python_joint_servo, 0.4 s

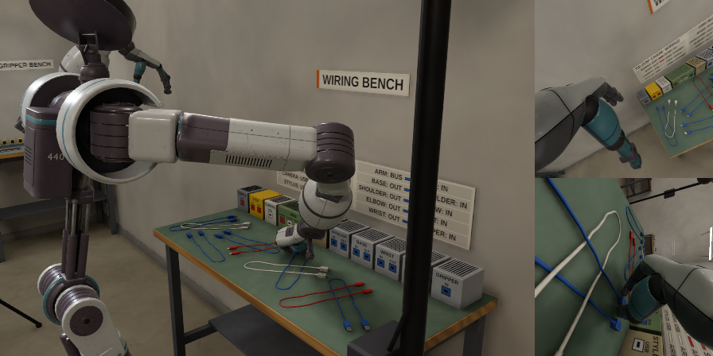R joints 94 36 -128 91 16 16 -2, 673 -38 18, 61 35 -71, -50 87 1, 10, tips 21 36 153, 23 79 155, 8 54 93. L joints 5 76 50 122 85 -102 22, 423 534 562, 0 0 -100, -100 0 0, 119, tips 21 14 152, 30 -130 154, 6 -130 154. Torso joints 557. Base. Camera -370 -1276 739, 58 77 -27, 80 -60 -2
right.servo_j([1.634, 0.634, -2.242, 1.591, 0.274, 0.273, -0.042])
right.gripper.move(0.010)
right.move_thumb(0.021, 0.036, 0.153)
right.move_index(0.023, 0.079, 0.155)
right.move_middle(0.008, 0.054, 0.093)
left.servo_j([0.081, 1.335, 0.880, 2.131, 1.492, -1.775, 0.381])
left.gripper.move(0.119)
left.move_thumb(0.021, 0.014, 0.152)
left.move_index(0.030, -0.130, 0.154)
left.move_middle(0.006, -0.130, 0.154)
torso.move(0.557)
base.move(0.000, 0.000, 0.000)

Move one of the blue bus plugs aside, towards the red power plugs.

right.servo_j([1.639, 0.631, -2.247, 1.590, 0.274, 0.272, -0.038])
right.gripper.move(0.004)
right.move_thumb(0.021, 0.041, 0.153)
right.move_index(0.023, 0.076, 0.154)
left.servo_j([0.082, 1.336, 0.881, 2.131, 1.493, -1.774, 0.381])
